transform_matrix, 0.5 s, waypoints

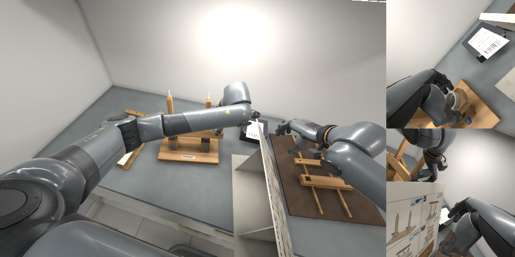R 556 -187 215, 14 9 -99, 85 49 17, 56, tips 17 10 123, 27 82 124, 6 83 124, -16 83 121. L 599 60 157, -30 22 -93, -95 -15 27, 51, tips 17 -13 124, 27 -81 125, 6 -81 124, -13 -40 67. Base. Head 17 49. Camera 125 23 684, 63 20 -75, 30 -95 0
right matrix: -0.501 0.854 0.142 0.556 0.865 0.493 0.092 -0.187 0.009 0.169 -0.986 0.215; gripper: 0.056; thumb: 0.017 0.010 0.123; index: 0.027 0.082 0.124; middle: 0.006 0.083 0.124; ring: -0.016 0.083 0.121
left matrix: 0.079 -0.951 -0.299 0.599 -0.963 -0.151 0.224 0.060 -0.258 0.270 -0.928 0.157; gripper: 0.051; thumb: 0.017 -0.013 0.124; index: 0.027 -0.081 0.125; middle: 0.006 -0.081 0.124; ring: -0.013 -0.040 0.067
base: 0.000 0.000 0.000
head: 0.304 0.854

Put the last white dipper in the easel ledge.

left matrix: 0.122 -0.947 -0.298 0.646 -0.971 -0.176 0.161 0.066 -0.205 0.270 -0.941 0.209; gripper: 0.056; thumb: 0.017 -0.010 0.124; index: 0.027 -0.083 0.125; middle: 0.006 -0.083 0.124
head: 0.306 0.853
